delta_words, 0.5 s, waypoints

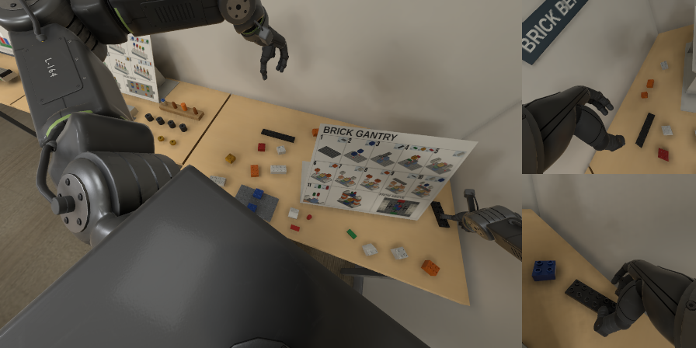R 657 603 158, -5 95 31, 100 7 -7, 28, tips 13 12 90, 13 67 91, 5 37 63, -9 34 55, -18 33 50. L 33 291 485, 0 100 0, -74 0 -67, 45, tips 12 -10 104, 20 -68 105, 5 -68 105, -8 -34 55, -18 -33 50. Base. Camera 1417, 0 88 48, 100 0 0

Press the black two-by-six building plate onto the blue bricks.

R left 1 down 10 away 1 cw 1 open 1t500500500i500500500m500500500r500500500l500500500 L right 0 open 1t500500500i500500500m500500500l501500500 B500500500
